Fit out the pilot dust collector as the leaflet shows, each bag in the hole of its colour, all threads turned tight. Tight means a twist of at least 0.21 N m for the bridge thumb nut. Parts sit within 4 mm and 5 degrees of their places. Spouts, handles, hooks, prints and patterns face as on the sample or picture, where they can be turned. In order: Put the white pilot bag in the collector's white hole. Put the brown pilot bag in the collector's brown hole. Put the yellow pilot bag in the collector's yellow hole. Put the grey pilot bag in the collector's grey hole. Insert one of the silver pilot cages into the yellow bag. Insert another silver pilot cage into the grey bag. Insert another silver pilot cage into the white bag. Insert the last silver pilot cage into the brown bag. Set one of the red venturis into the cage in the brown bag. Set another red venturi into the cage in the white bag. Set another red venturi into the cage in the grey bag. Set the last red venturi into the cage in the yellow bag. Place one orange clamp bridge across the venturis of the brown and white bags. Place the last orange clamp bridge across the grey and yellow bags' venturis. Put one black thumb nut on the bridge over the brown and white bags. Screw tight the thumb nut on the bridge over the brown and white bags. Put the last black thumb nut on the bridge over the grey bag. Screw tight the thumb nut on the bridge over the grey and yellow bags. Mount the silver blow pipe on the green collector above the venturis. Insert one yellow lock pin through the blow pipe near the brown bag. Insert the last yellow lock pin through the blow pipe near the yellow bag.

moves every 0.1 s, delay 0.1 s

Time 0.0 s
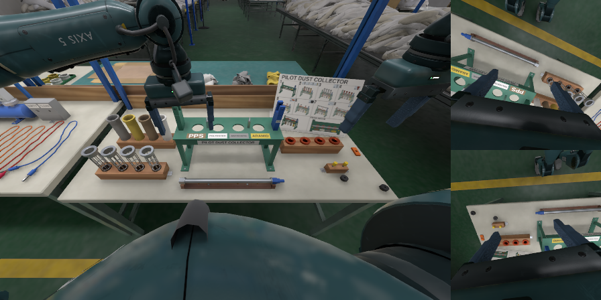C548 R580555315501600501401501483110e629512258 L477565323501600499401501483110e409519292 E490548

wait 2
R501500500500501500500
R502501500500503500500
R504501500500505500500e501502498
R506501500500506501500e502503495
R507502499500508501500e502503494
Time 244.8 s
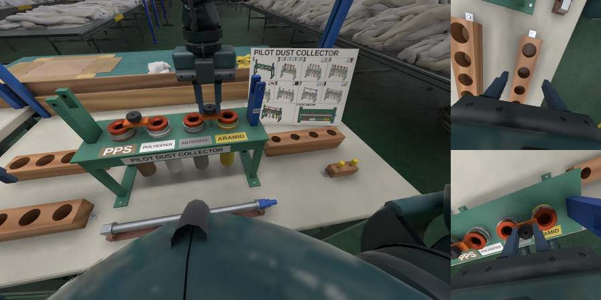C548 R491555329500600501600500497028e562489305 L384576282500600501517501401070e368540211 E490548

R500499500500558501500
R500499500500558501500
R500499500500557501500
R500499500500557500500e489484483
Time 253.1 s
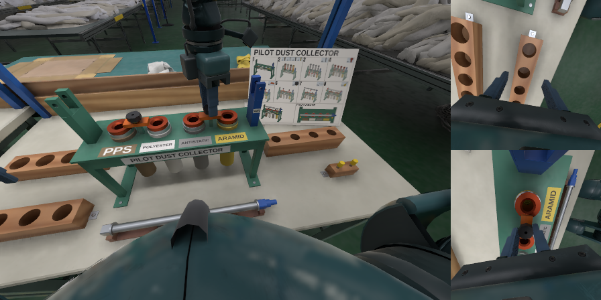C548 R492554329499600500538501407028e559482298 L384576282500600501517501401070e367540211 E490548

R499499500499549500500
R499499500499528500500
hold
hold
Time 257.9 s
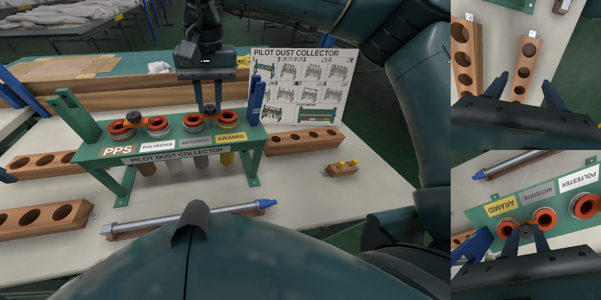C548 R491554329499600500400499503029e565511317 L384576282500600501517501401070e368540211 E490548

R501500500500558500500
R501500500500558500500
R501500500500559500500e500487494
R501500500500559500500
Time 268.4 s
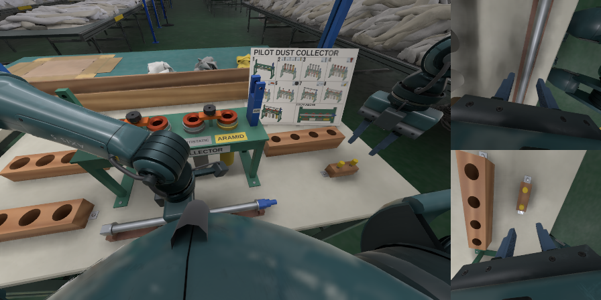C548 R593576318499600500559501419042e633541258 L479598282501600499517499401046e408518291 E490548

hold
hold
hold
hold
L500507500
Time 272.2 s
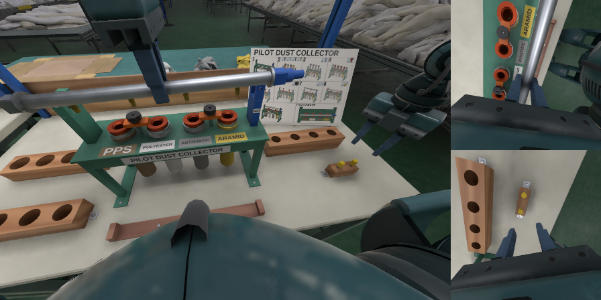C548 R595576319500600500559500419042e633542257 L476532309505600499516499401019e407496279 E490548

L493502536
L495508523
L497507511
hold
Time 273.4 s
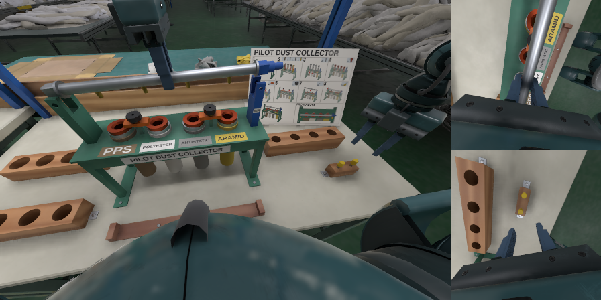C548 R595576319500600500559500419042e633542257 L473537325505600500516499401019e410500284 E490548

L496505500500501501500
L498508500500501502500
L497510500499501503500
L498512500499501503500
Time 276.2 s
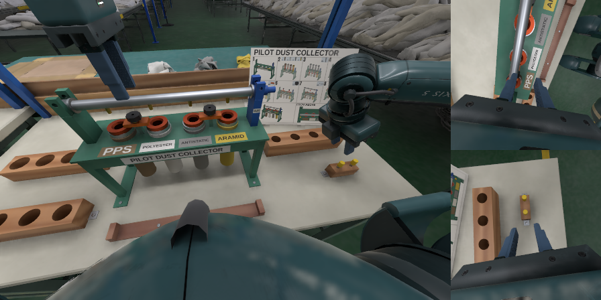C548 R582579321550586509528494404034e621520284 L453535314502600500516500401035e394503273 E490548

R515530503507506488500 L455507474e468508460
R516526503505504491500 L455512475e469518462
R514519502503503495500 L455516477e472524464
R508509501 L456520479e476526464
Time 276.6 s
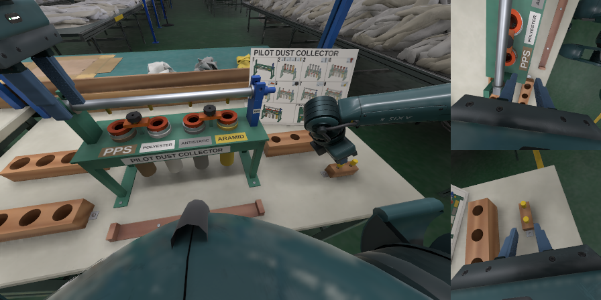C548 R587591322566575511518499402034e617522291 L434538303502600500516500401035e379507256 E490548

L458523480e479527464
R500500500 L459527481
L460530483
L461532484500500501500
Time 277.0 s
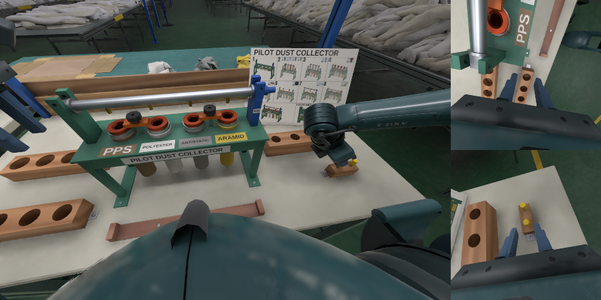C548 R590593322567574511517500401034e618524290 L416548294502600500516500401035e370519240 E490548

L461533485
L462533486
L462534487
L463533488499500501500
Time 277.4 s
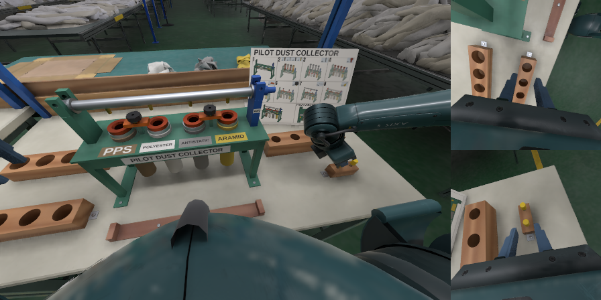C548 R590593322567574511517500401034e618524290 L400562288502600500516500401035e366532224 E490548

L466530489
L474522492
L483515494
L492507497
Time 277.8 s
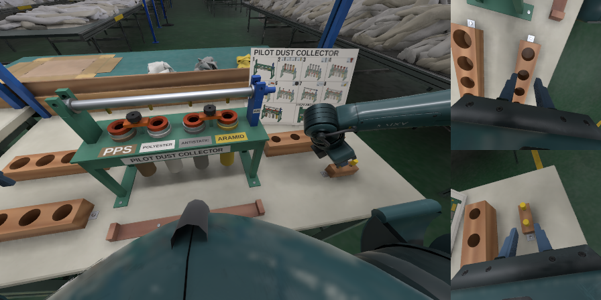C548 R590593322567574511517500401034e618524290 L386574283501600500516499401035e367539213 E490548

hold
L500500500
hold
R500501500
R504505501
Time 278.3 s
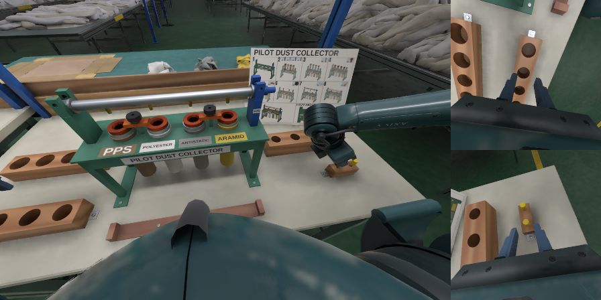C548 R590593322567574511517500401034e618524290 L384576282501600500516500401035e367539211 E490548

R509510502e504510496
R512514502500500499500e509516493
R513515501e509517492
R512514501e508513492
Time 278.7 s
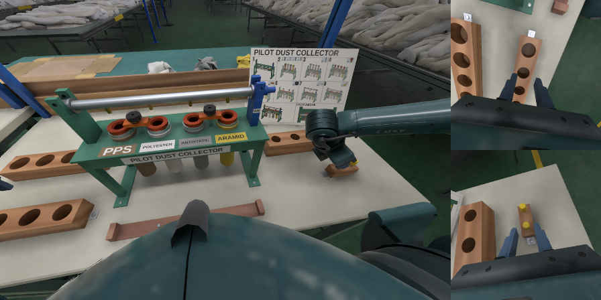C548 R593597323567573511517500401034e619527289 L384576282501600500516500401035e367539211 E490548

R510511501501499500474e505510493
R506506501e505506494
hold
hold
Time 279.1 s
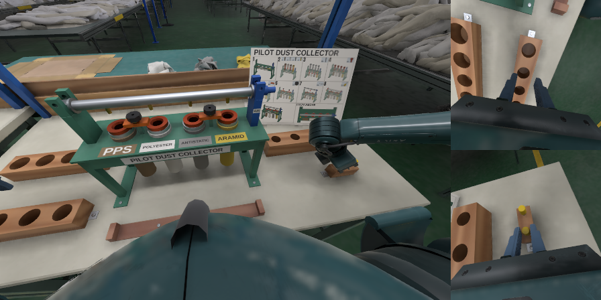C548 R597601323567573512518501402016e622532286 L384576282501600500516500401035e367540211 E490548

hold
hold
R499498500
R499491500
R500482500
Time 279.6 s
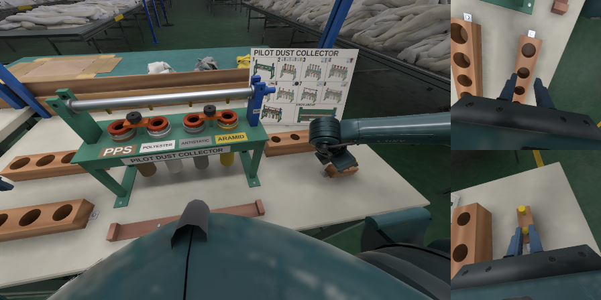C548 R597601323567573512518501402014e622532286 L384577282501600500516500401035e367539211 E490548

R500477500
R499474500499499500500
R496469502497496501500
R492464504496492502500
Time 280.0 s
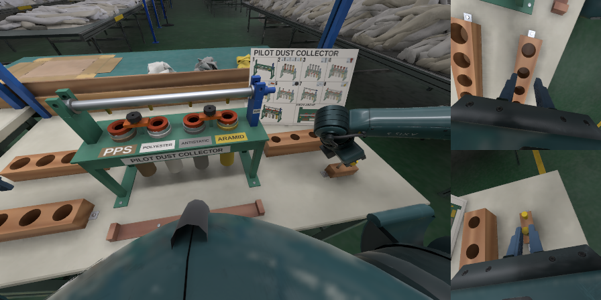C548 R596592323567573513518500402014e623530283 L384577282501600500516500401035e367539211 E490548

R484459507495488502500
R477455509493485503500e492479506
R471454512492482503500e488474510
R467456513492479503500e485469510
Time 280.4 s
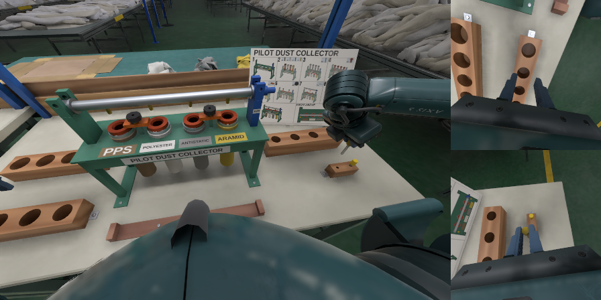C548 R590575326562577517534494406014e623525283 L384576282501600500516500401035e367539211 E490548

R464460515491475503500e484467509
R462462516491471503500e482464505
R463466515491469502500e484470503
R465470514492469501500e487480503
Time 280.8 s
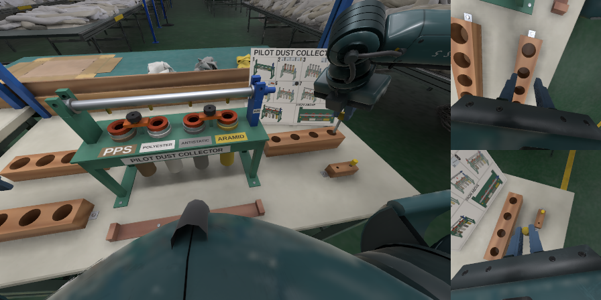C548 R575557332551582527565485426014e616511286 L384576282501600500516500401035e367539211 E490548

R466473515494468501500e489486504
R466476514495468500500e490489504
R467478513496467499500e490490504
R468480511497468498500
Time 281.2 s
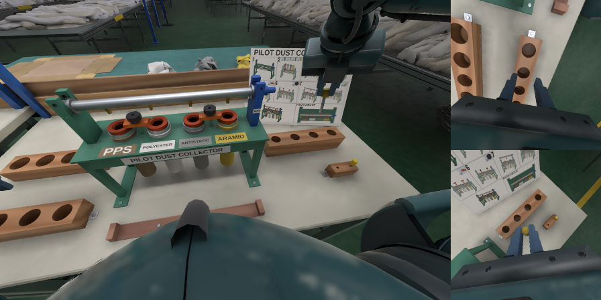C548 R560545339535585539591479464014e610503288 L384576282501600500516500401035e367539211 E490548

R468481510499467497500
R467483509500467497500
R466484508501468496500
R466485507502468495500
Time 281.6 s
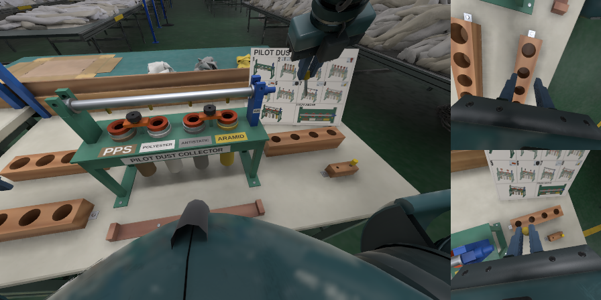C548 R546537343517585549596475511014e607501290 L384576282501600500516500401035e367539211 E490548

R466487505504468494500
R465488504505468494500
R464489501506469494500
R463490500507469493500
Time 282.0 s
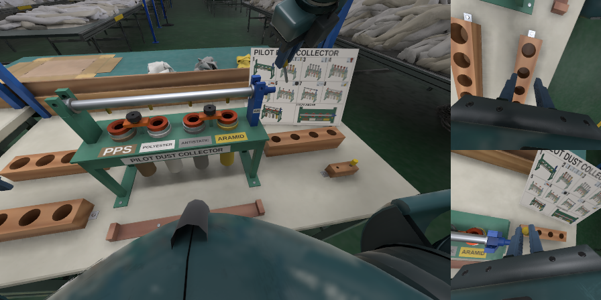C548 R532531345499582557579465551014e603499293 L384576282501600500516500401035e367539211 E490548

R462491498509469493500
R461493496511470492500
R461494493512471492500e489496506
R460495491513472492500e488495505
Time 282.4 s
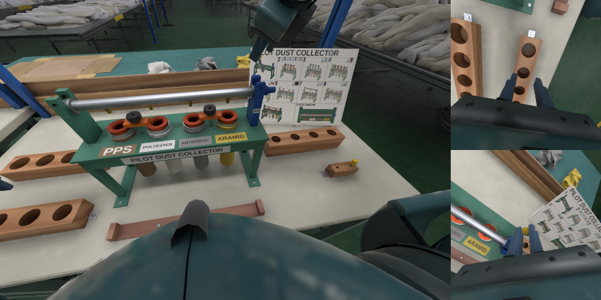C548 R515527344481575563546450574014e599499296 L384576282501600500516500401035e367539211 E490548

R459497489514472492500e487496506
R458499486515473491500
R456500483516474491500
R454502480517475491500
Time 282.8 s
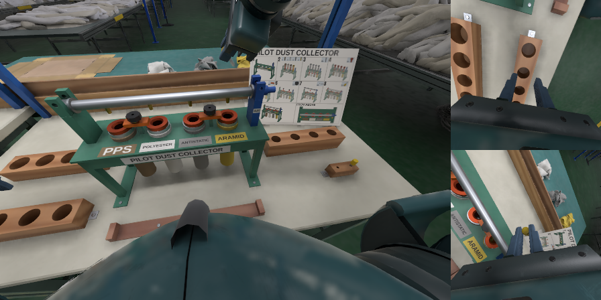C548 R498526339463566566507431572014e593496299 L384576282501600500516500401035e367539211 E490548

R453503478518476491500e472491508
R451505474519477492500e467489507
R451506472518480493500e462489506
R451508471517483493500e456490505
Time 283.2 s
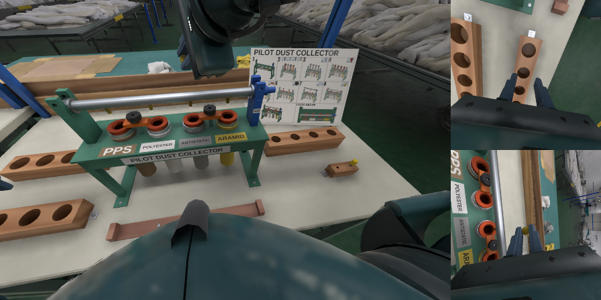C548 R478527330448554566475416548014e581493303 L384576282501600500516500401035e367539211 E490548

R452508471516486494500e452490503
R453509470515487495500e450491500
R453510469513489496500e448493497
R454511469511491496500e446495494
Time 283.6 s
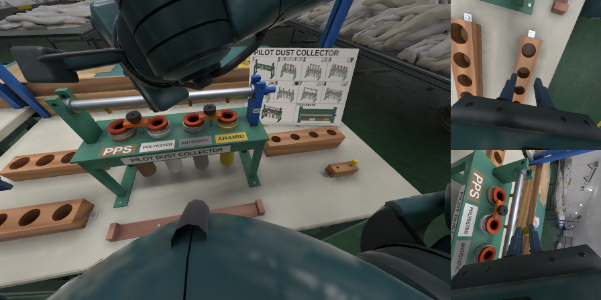C548 R457531317437544565459411520014e561489304 L384576282501600500516500401035e367539211 E490548

R455512469510492496500e446497490
R455513469509493497500e447500487
R457513470508494498500e449503484
R460512473507495498500
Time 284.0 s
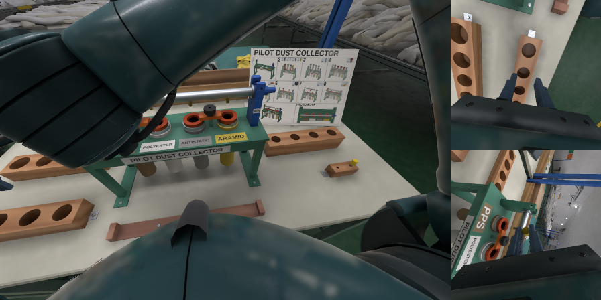C548 R437536303432538563452412501014e538487300 L384576282500600500516500401035e367539211 E490548

R469510480505496498500
R479507489503498499500
R490503495
hold
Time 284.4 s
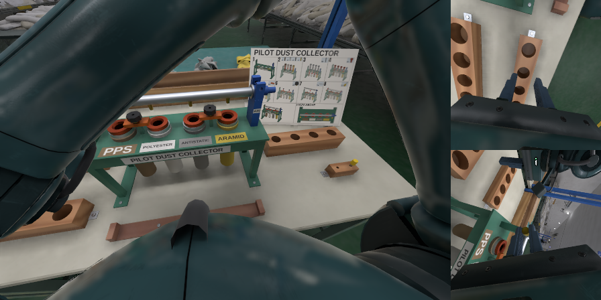C548 R424540295429534562450414491014e522490294 L384576282501600500516500401035e367539211 E490548

R500500500500499500500
hold
hold
hold
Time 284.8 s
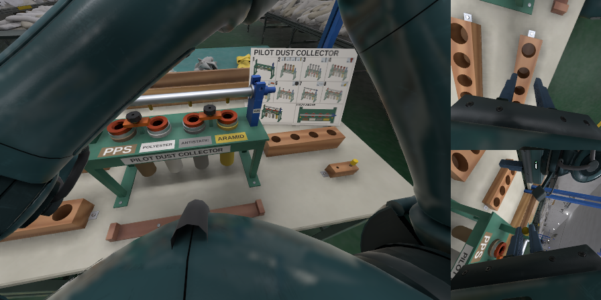C548 R423540294429534562450414491014e521490294 L384576282501600500516500401035e367539211 E490548

R499500502
R498501504
R498501506
R499500506
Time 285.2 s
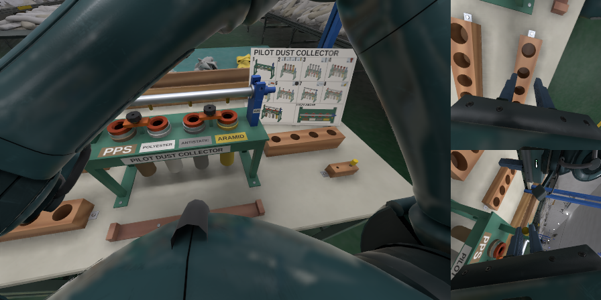C548 R422541295429534562450414491014e521490294 L384576282501600500516500401035e367539211 E490548

R499499506
R499499506
R499499506
R500500506
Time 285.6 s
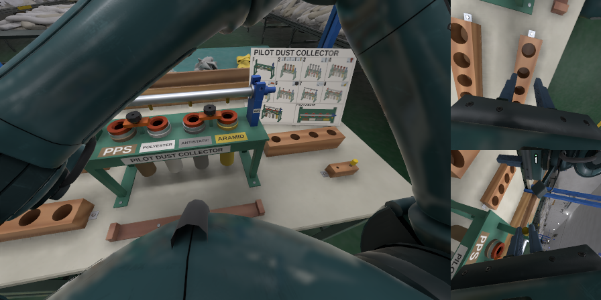C548 R422540298429534561450414491013e522491295 L384576282501600500516500401035e367539211 E490548

R500500506
R499500506
R499500506500500500500
R499500506
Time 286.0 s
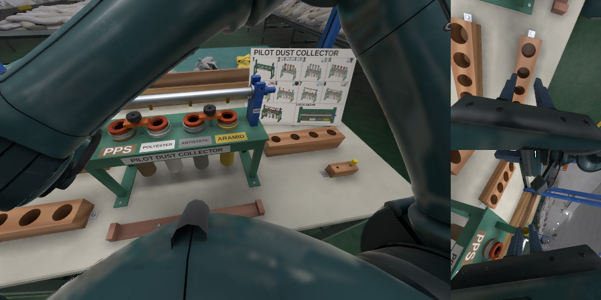C548 R422540300429534562451414490013e523491296 L384576282501600500516500401035e367539211 E490548

R499500506
R499500506
R499501506
R499501506
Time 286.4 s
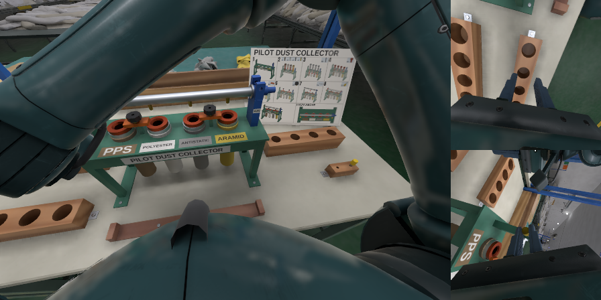C548 R421540303429534562450414490013e524492297 L384576282501600500516500401035e367539211 E490548

R499501506
R499501506
R499501506
R499501506
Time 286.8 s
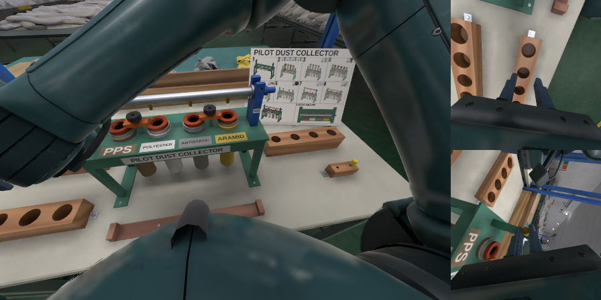C548 R421540305429534562451414490013e524492298 L384576282501600500516500401035e367539211 E490548

R499501507
R499501507
R499501507
R499501506
